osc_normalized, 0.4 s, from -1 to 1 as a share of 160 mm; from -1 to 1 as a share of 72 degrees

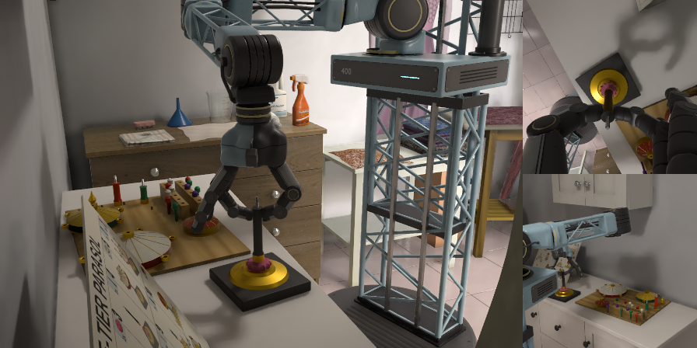R 695 218 933, 0 1 -100, 74 -68 0, 12, tips 0 -21 157, 30 100 174, 0 14 159, -30 95 176. Base. Camera 1205 898 1283, -58 -76 -30, -79 61 -2

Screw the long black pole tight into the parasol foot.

[-0.013, -0.004, -0.005, 0.002, -0.001, -0.471, 1.00, 0.000, 0.000, 0.000, 0.000, 0.000, 0.000, 0.000, 0.000, 0.000, 0.000, 0.000, 0.000, 0.000, 0.000, 0.000]
